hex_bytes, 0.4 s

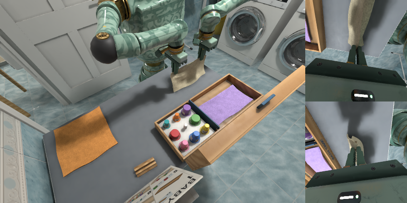R 73 502 551, 1 100 -1, -56 1 83, 6. L 224 503 649, 0 100 0, -56 0 83, 5. Base. Camera 1422, -7 81 58, 100 8 0

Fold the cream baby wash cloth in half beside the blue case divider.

802785624800800800EF3809781620800800800F5D800800800
